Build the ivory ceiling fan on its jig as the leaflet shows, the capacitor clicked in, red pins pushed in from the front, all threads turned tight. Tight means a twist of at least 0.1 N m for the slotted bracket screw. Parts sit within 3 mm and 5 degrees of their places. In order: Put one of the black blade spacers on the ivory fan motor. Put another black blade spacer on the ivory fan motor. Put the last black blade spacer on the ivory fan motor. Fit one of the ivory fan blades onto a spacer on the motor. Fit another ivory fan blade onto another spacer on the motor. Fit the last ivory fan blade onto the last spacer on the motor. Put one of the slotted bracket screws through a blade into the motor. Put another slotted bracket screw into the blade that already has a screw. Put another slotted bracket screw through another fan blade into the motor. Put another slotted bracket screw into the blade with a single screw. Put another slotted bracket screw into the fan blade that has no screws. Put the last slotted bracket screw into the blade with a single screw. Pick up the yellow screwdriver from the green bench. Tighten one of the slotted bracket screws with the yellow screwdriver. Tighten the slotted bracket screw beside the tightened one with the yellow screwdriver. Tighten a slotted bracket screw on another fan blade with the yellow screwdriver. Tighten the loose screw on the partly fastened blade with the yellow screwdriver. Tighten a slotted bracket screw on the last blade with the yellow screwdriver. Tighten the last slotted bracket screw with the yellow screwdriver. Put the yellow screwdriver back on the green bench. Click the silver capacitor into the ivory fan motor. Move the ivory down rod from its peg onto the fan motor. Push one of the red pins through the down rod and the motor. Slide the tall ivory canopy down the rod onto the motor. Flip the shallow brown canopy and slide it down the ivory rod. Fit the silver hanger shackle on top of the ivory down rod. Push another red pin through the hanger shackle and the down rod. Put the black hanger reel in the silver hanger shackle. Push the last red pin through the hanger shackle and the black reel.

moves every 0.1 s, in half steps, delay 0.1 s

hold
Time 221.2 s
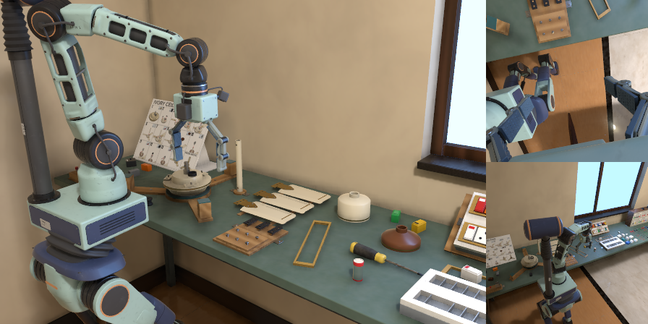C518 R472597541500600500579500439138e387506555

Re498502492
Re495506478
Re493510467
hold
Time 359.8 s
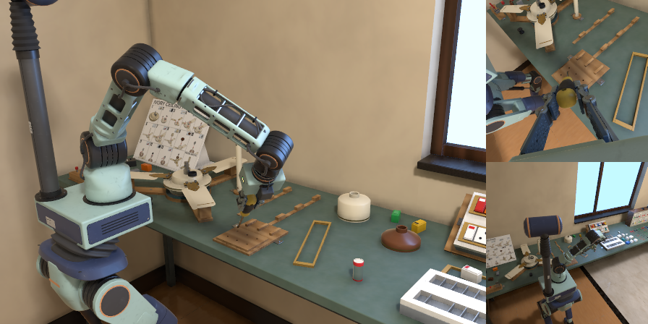C518 R503629553479572566595500531031e444534522

R498476503497504505500
R497450508491508511500
R491424518477508516500
R482410531470508521500
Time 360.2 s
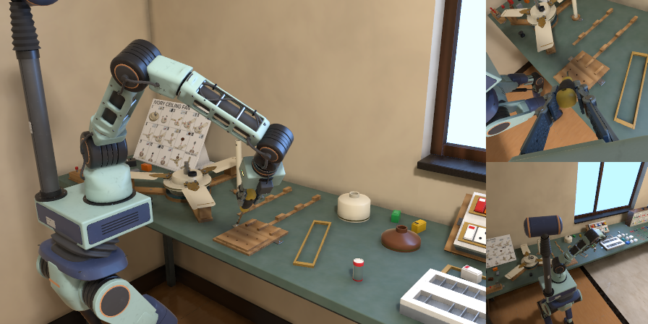C518 R503623554478574564596504528031e442531525

R471412555460506521500
R459426574454504520500
R451444590453504517500
R448460595458504513500
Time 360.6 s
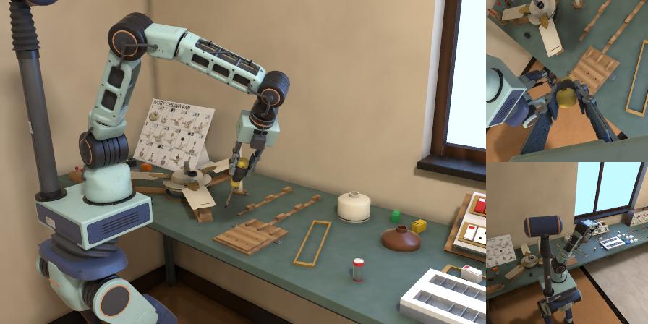C518 R495604568468587537595528517031e434513552

R446472598460504510500
R443480602462504506500
R441486602467504503500
R442490600471504500500
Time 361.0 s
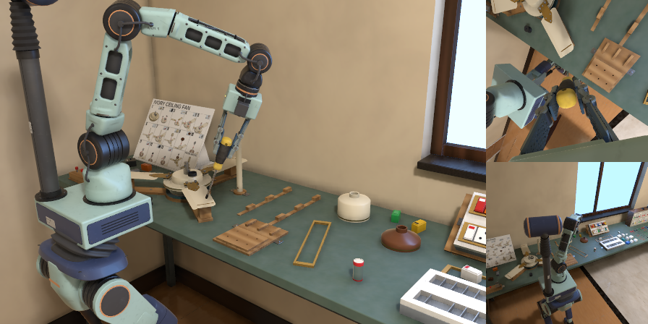C518 R483598590463592510593536504031e425507569

R442492600474506500500
R442492603477506499500
R441494602479508496500e496498521
R439494601483508494500
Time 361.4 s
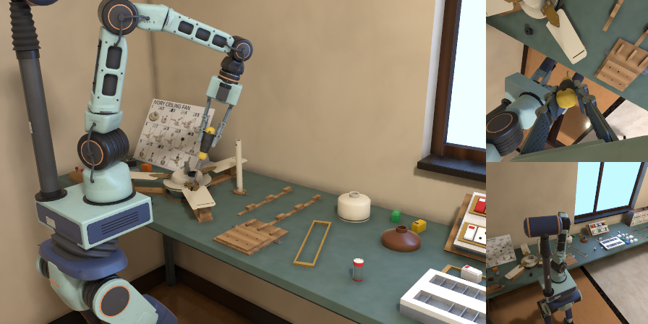C518 R469596613465593492594535493031e421505576

R439492601486510493500
R438490603487510491500
R437490600489512491500
R437490600493514488500
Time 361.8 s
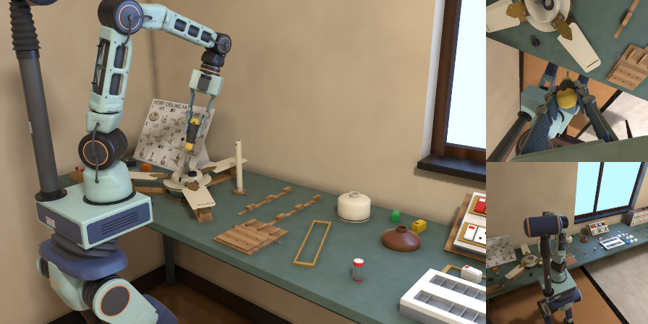C518 R455594635471594483595527483031e424506581

R437488600497516486500
R434488601500516486500
R433488599502520482500
R434490598508526481500e503506533
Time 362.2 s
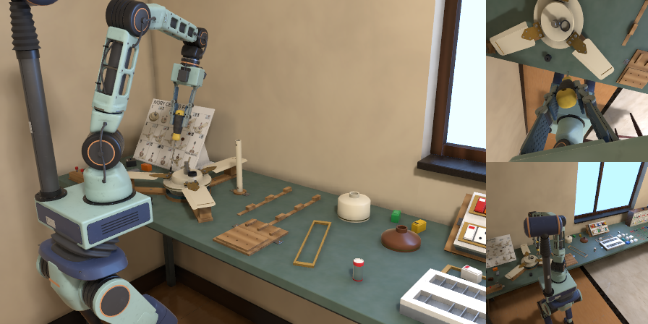C518 R441592657479596482595515471031e426508589

R432496597514534478500
R438508588520540477500
R453532565520538480500
R475552539519530486500
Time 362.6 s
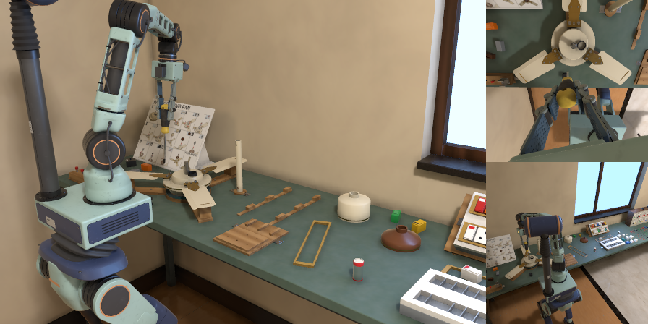C518 R427592675491599493587504452031e423508594

R491552518512518493500
R499540504505508496500
R503522499
hold
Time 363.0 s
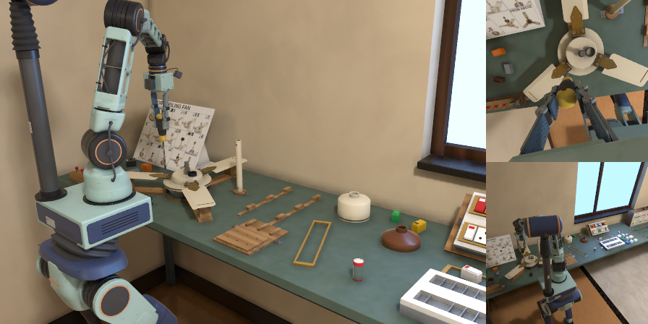C518 R423603681498600503579503439031e421507595

hold
hold
R502502501500452500500
R503504499500402500500e532508502
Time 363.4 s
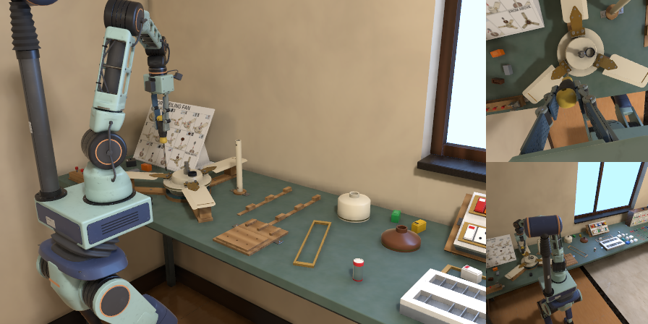C518 R424603680498600503582503443031e421508595

R503504499500384500500
R503502499500386500500
R500500500500386500500
R502500501500384500500e550518504
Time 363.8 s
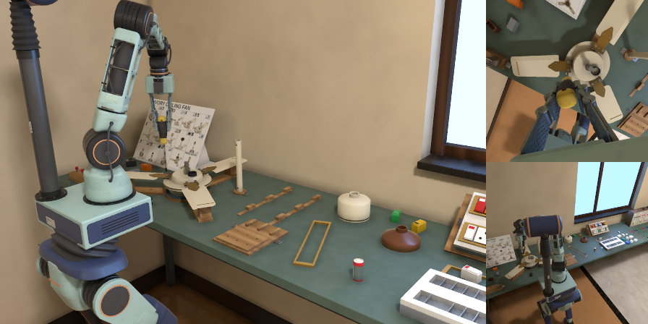C518 R424604680497600501597503525031e430510595

R503500499500384500500
R503498502500386500500
R501498503500384500500e557530508
R502500501500384500500
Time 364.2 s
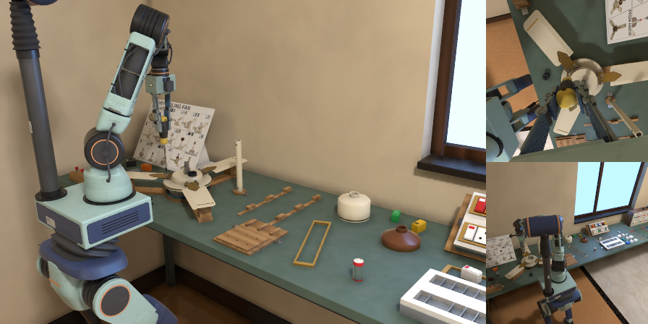C518 R425604681497600499552502585031e439514596

R502504501500384500500
R499506502500386500500e558540514
R499510502500386500500
R499514502500392500500
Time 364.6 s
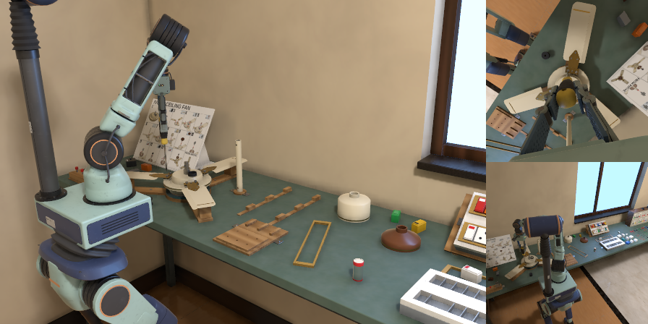C518 R425605681499600498457502590031e454524600

R497514501502432501500
R498512499
R501506498500498500500
R500502500
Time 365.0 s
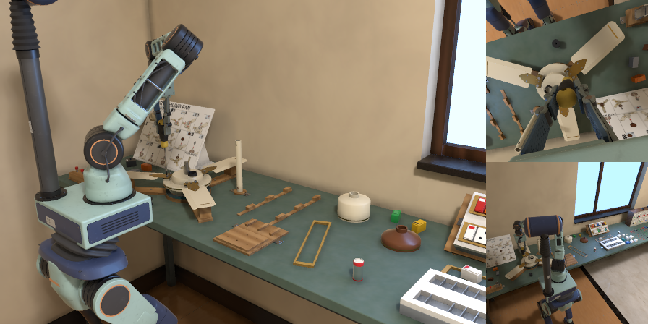C518 R425607681500600499424501565031e458528601

hold
hold
R500498500
R502494501
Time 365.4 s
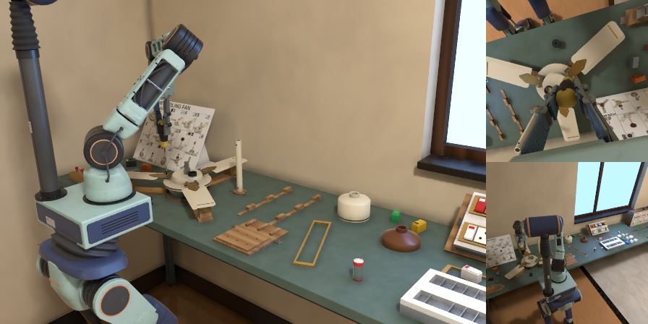C518 R425607681500600498424501565031e458528601

R500498500
R500506500
hold
R500502500
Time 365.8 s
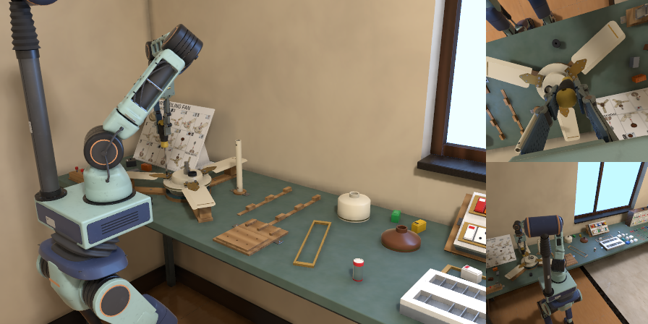C518 R425608681500600498425501566031e458528601

hold
hold
R501500498500546500500
R501500498500592500500e464468489
R499500497500608500500
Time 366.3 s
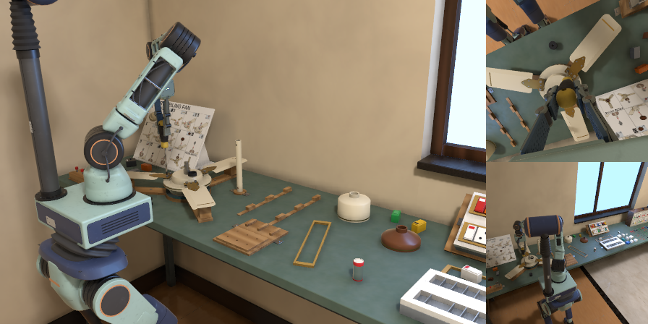C518 R425608681499600498451501587031e454524600

R498500499498610499500
R498500499498610499500
R499500497498610499500
R499500497500610500500e452472490
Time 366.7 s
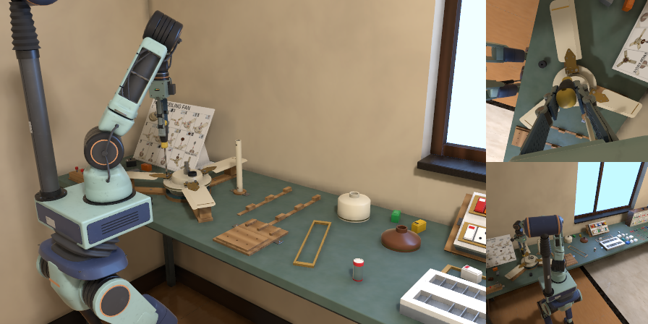C518 R425608681498600499532502595031e442516598

R499500497500610500500
R498500499498610499500
R497500501498610499500
R498500499498610499500
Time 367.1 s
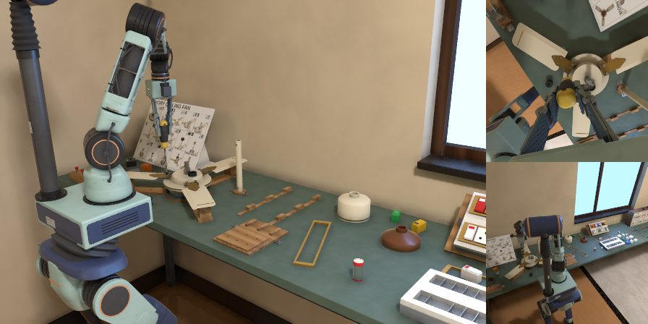C518 R424608680497600501592502539031e431511596

R498500499498610499500e465488499
R498500499498610499500
R498500499498608499500
R498500499498610499500
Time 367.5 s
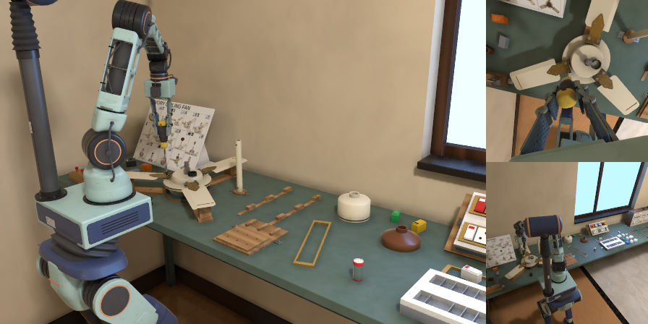C518 R424608681498600502591503458031e423508596

R497500501498610499500
R499500502500610500500
R499500502500612500500
R499500502500612500500e494500506
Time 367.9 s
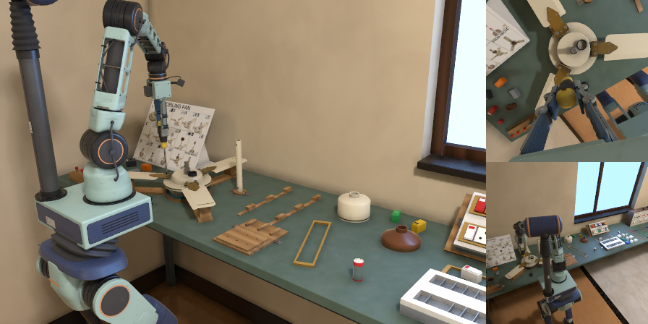C518 R424608681500600503529503404031e418507597

R501500503500610500500
R502500501499610502500
R502500501500610500500
R500500500500610500500
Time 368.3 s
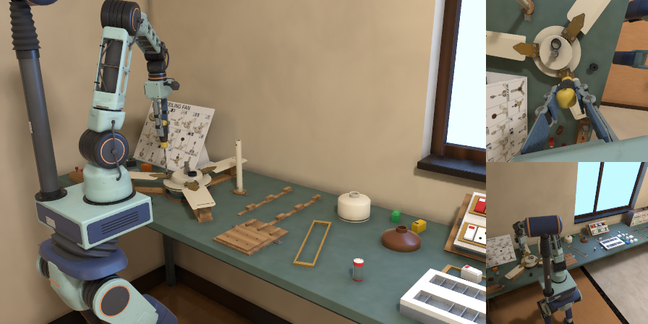C518 R424608681501600502458502409031e418507598

R502500501500610500500
R502500501500610500500
R502500501498602499500
R502500501500564500500
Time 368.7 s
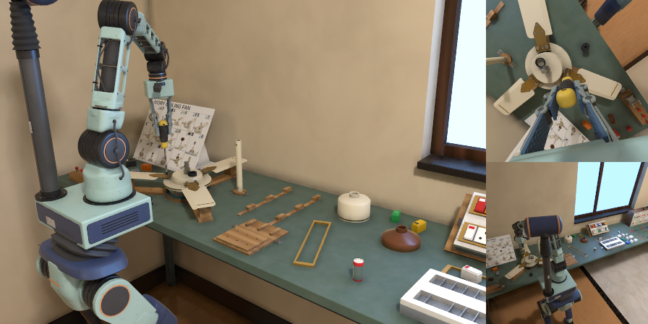C518 R424608681502600500402501479031e415508599

R500500500
R500500500500504500500
hold
R500500500
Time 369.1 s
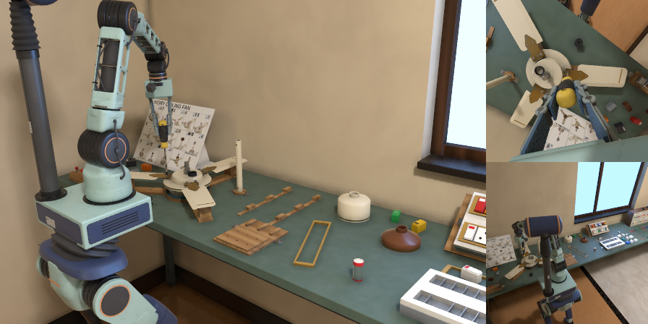C518 R424608682501600499401501489031e415508600

hold
R500494500
R500490500500492500500
R500492500500452500500
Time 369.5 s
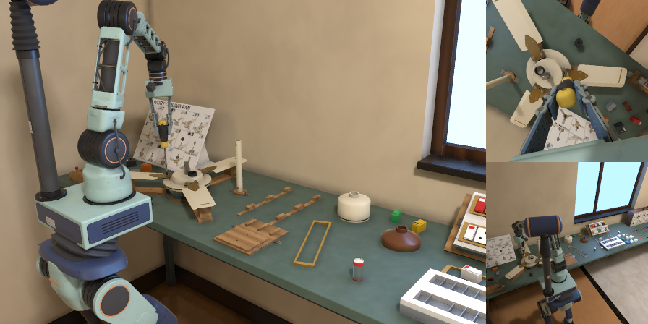C518 R424607681501600499401501487031e415507599

R498498499500412500500
R498500499500394500500e511500490
R498498499502390501500
R499498497502390501500
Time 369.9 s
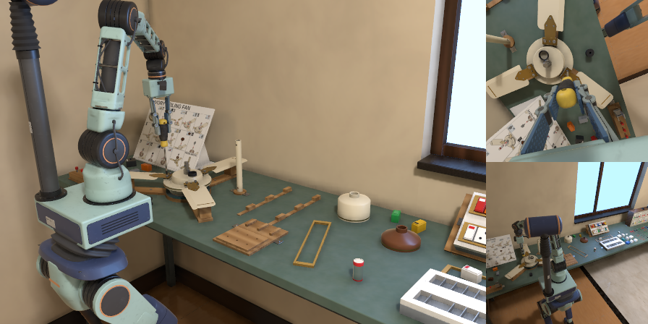C518 R424607681501600501436502423031e416507598

R499500497500388500500
R498500499500390500500
R500500500500390500500
R501500498500390500500e518502495
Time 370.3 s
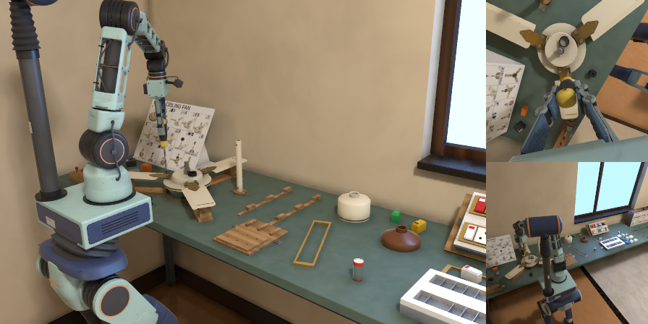C518 R424607681500600503515503401031e417507596

R501500498500390500500
R502500497500390500500
R501500498500390500500
R501500498500388500500
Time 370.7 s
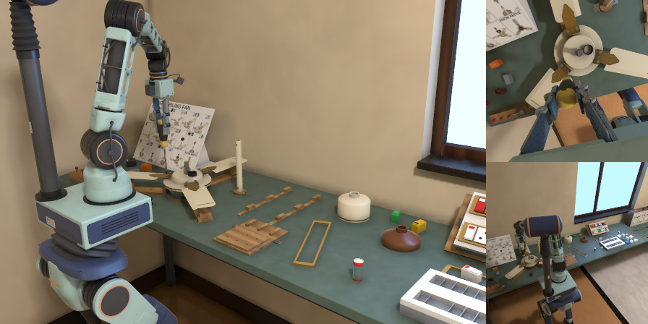C518 R424607680498600503584503445031e421508596

R503500499500390500500e533508500
R503500499500388500500
R503498499500390500500
R502498501500388500500
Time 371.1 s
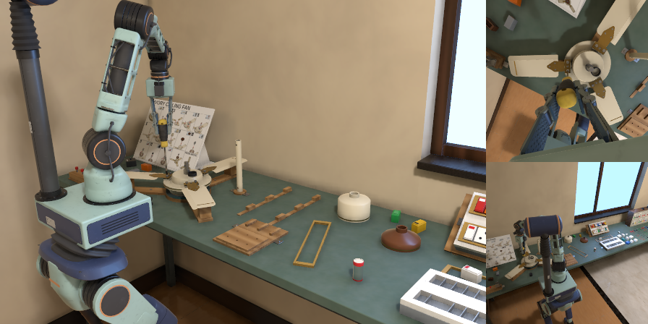C518 R425607680497600501596503526031e429510596

R502500501500390500500e547518505
R502500501500388500500
R502500501500390500500
R499500502500388500500
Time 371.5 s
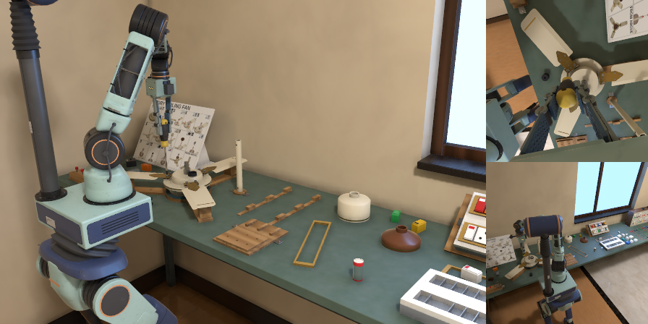C518 R425606680498600499545502589031e439514597

R499500502500388500500e557532508
R501500503502390501500
R501500503502390501500
R499500502500390500500
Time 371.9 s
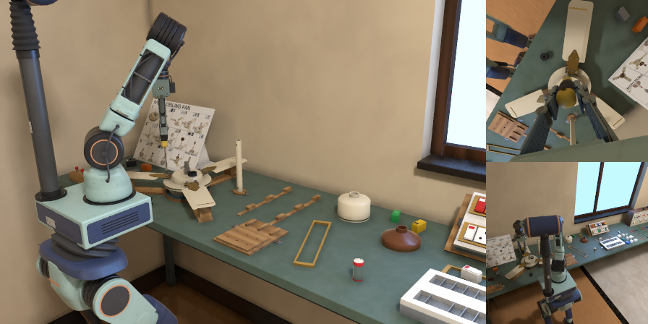C518 R425607681499600499472501596031e448519598

R497500501500390500500
R497500501500390500500
R498500499500390500500e547546516
R497500501500388500500
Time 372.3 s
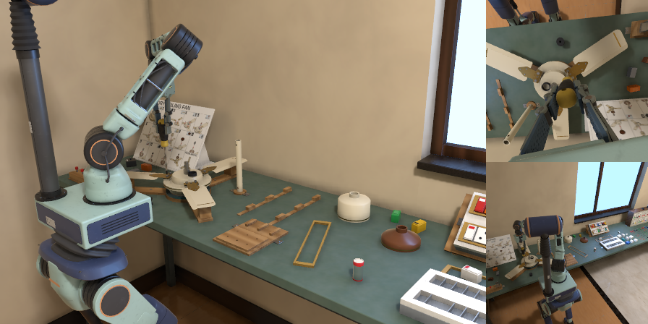C518 R424607681501600499406501534031e460530602

R499502502500396500500
R498504499500438500500
R498508499500480500500
hold
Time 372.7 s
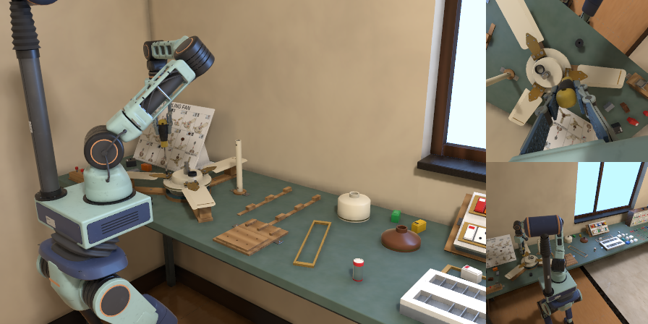C518 R424608681501600500401501485031e466536604

R500502500500500500500
hold
hold
R500500500500546500500
R501502498500594500500e471466490
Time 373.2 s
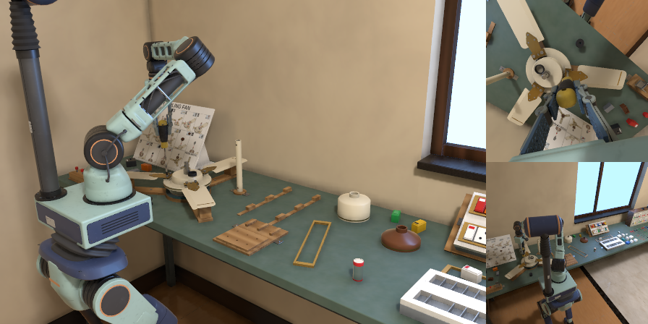C518 R424608681501600499401501489031e466536604

R503500499500610500500
R503500499498610499500
R503500499498612499500
R501500498498610499500
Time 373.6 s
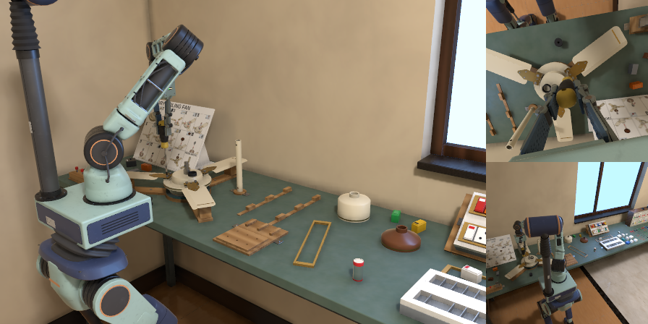C518 R425608681499600498432501573031e456526600

R501500498498610499500
R499500497498610499500e452464490
R499500497499612497500
R499500497498610499500
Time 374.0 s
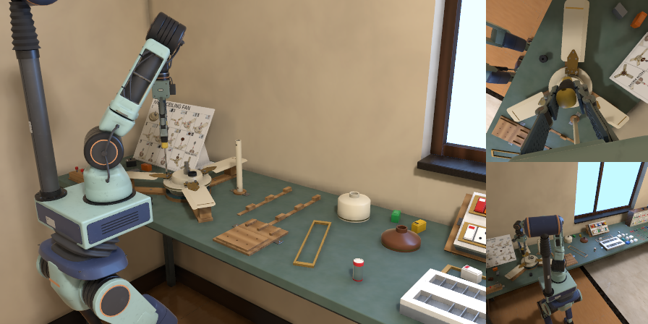C518 R425608681498600499510501600031e444517598

R499500497498610499500
R499500497498610499500
R497500498498610499500e454482497
R498500499498610499500
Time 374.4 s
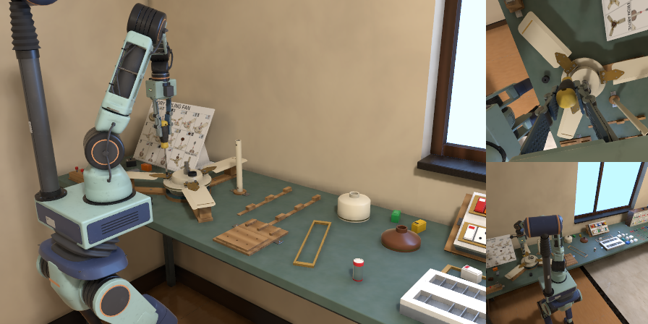C518 R425608680497600501581502559031e433511596

R498500499498610499500
R498500499498612499500
R498500499498612499500
R498500499500610500500
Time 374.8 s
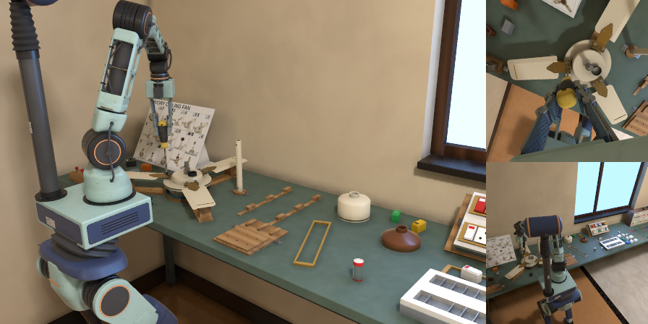C518 R424608680498600502598502478031e424509596

R497500501500610500500
R497500501498610499500e486496503
R499500502500610500500
R502500501499610502500
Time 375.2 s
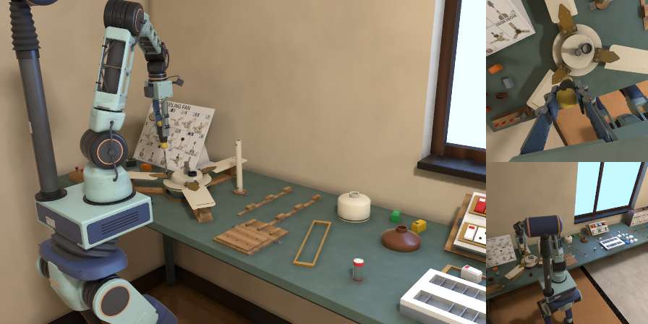C518 R424608680500600503549503413031e419507596

R501500503499610502500
R498500503500610500500
R499500502501610498500
R501500503500612500500
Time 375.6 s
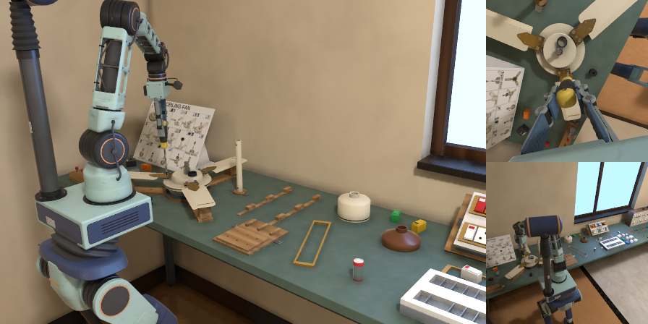C518 R424608681501600502477502403031e417507597

R503500502500610500500
R502500501500610500500
R502500501501612498500
R502500501500604500500e501502506
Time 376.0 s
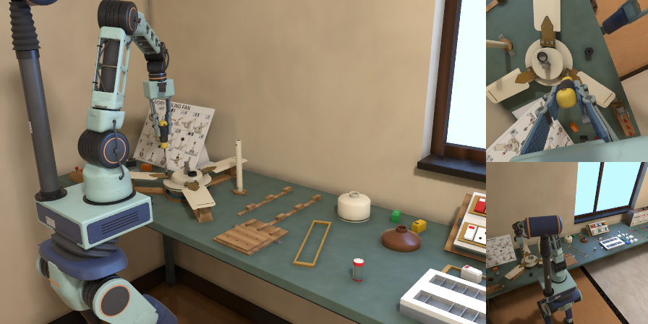C518 R424608681501600500412501452031e415507599

R502500501500564500500
R502500501500524500500
R500500500
hold
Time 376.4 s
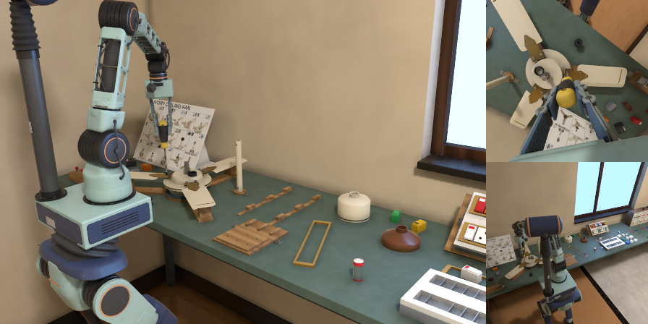C518 R424608682501600499401501490031e415508600

hold
R500494500
R500490500501492498500
R498492499500454500500
R498498499500412500500
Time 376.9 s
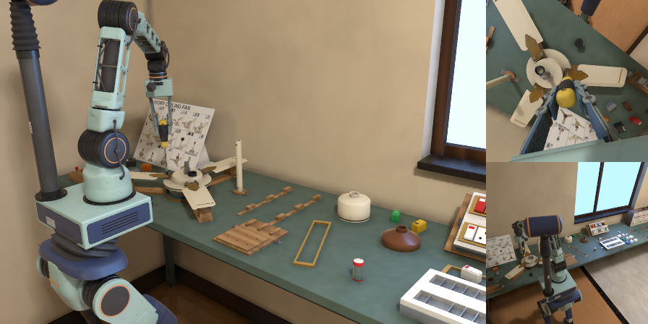C518 R424607681502600500402502483031e415507599

R498500499500392500500
R498500499500390500500
R498498499500390500500
R498498499500388500500
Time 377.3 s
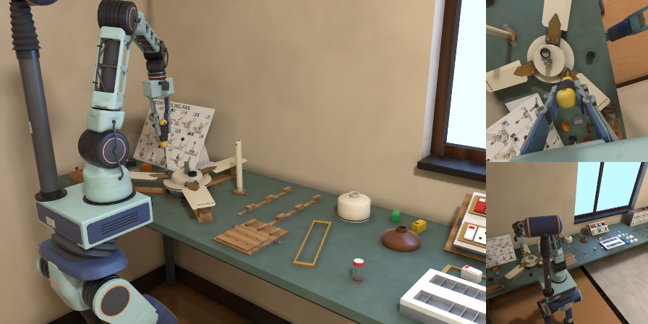C518 R424607681502600501435502424031e416507598

R499500497500388500500e513500492
R501500498500390500500
R502500497500390500500
R499500497500390500500
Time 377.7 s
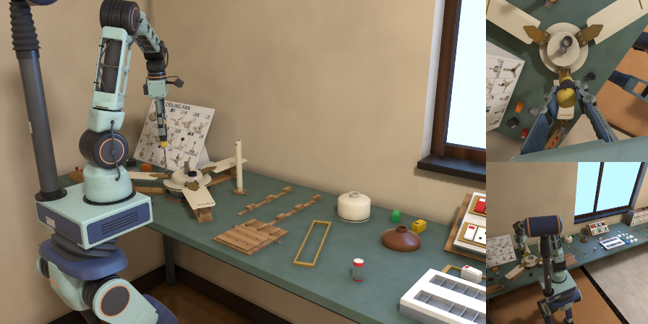C518 R424607681500600503525503403031e418507596

R501500498500390500500
R503500499500390500500e524504499
R503500499500388500500
R503500499500388500500
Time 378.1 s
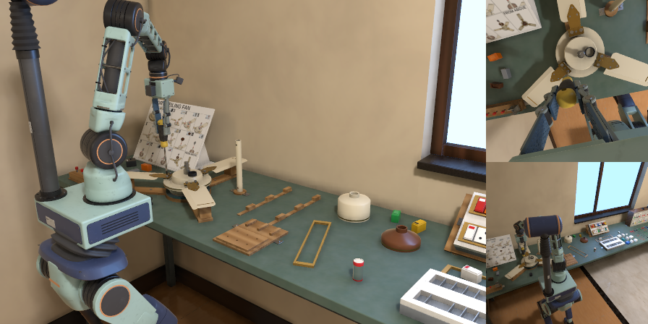C518 R424607680498600503589503454031e422508595

R501500498500390500500
R503500499500390500500e537512502
R503498499500390500500
R503500502500390500500
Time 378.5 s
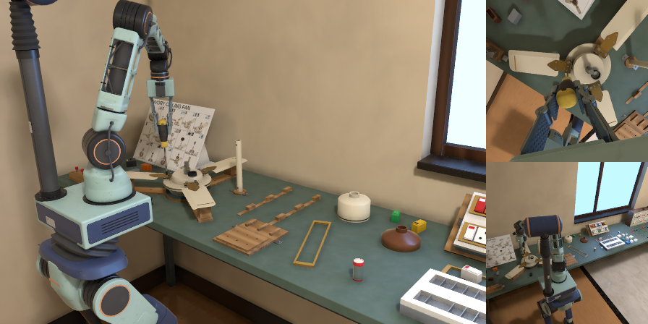C518 R424607680497600501597503526031e428509596

R501500503500388500500e548520507
R501500503500390500500
R502500501500390500500
R499500502500390500500e552528508
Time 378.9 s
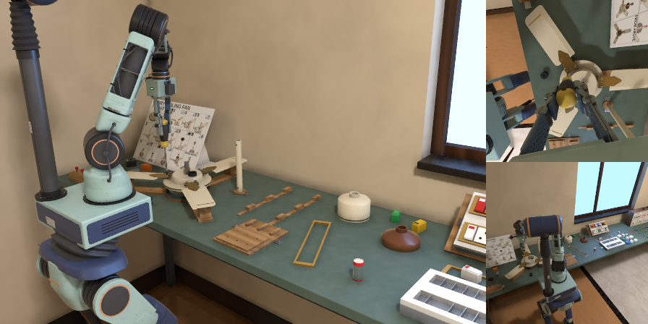C518 R425607681497600499535502594031e440515598

R499500502500390500500
R499500502500390500500
R499500502500390500500
R499500502500390500500e551540509
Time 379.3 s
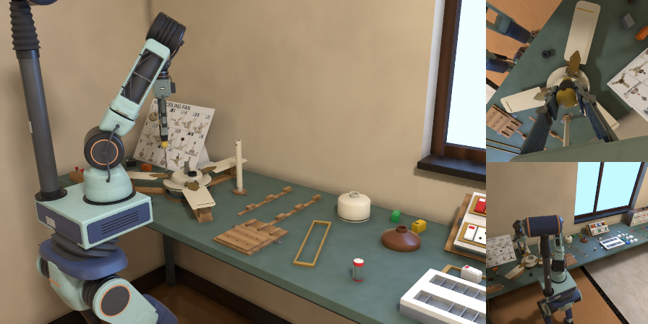C518 R425607681499600498453502588031e451522600

R499500502502390501500
R497500501500390500500
R497500501500390500500
R496500499500398500500
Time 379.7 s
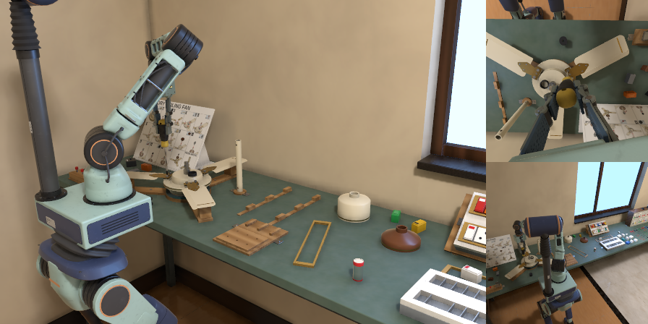C518 R425607681501600499403501524031e461531603

R498504499500436500500
R498508499500478500500
hold
R500502500
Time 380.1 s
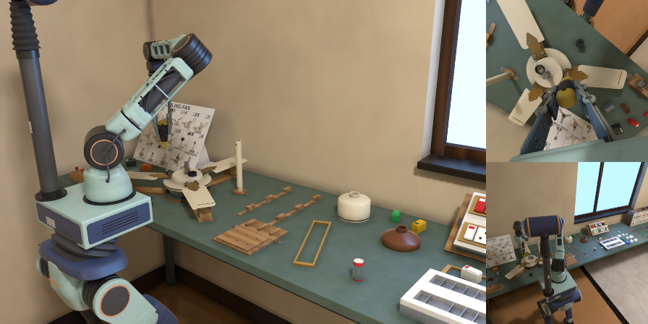C518 R424608681502600499401502485031e464535604

hold
hold
R500500500500546500500e489488498
R502500501500594500500
R502500501500608500500
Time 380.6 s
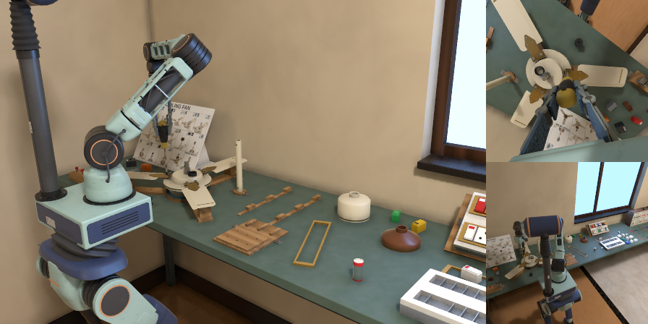C518 R424608681501600499400501499031e463534603

R501500498500608500500
R501500498500612500500
R501500498500610500500
R501500498498608499500
